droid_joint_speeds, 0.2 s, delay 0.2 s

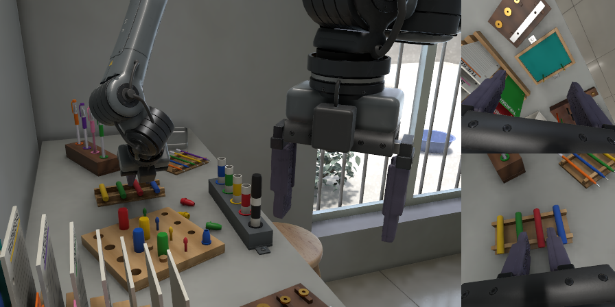R joints 7 40 -50 57 -69 -62 49, 129 -504 58, -48 -52 -71, -74 68 0, 28. L joints 15 -9 -29 77 -6 -95 36, 463 -13 239, 0 0 -100, 0 100 0, 94. Torso joints 698. Base. Camera 860 63 442, -85 -40 -34, -43 90 1

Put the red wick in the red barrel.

[0.12, -0.19, -0.23, -0.46, 0.54, 0.15, -0.44, 0.70, 0.00, 0.00, 0.00, 0.00, 0.00, 0.00, 0.00, 0.00, 0.000, 0.000, 0.000, 0.00]
